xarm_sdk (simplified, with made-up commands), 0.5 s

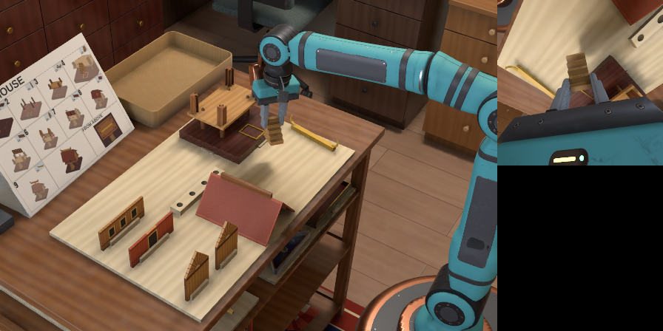R 620 47 991, 2 4 -100, 57 82 5, 35. Base. Camera -159 1347 2116, 42 -64 -64, -83 -56 2
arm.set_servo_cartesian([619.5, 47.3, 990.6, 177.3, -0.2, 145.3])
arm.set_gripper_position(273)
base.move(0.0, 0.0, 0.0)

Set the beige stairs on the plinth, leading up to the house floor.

arm.set_servo_cartesian([707.2, 14.6, 978.1, 175.0, 3.0, 176.1])
arm.set_gripper_position(0)
base.move(-0.1, -0.2, 0.0)
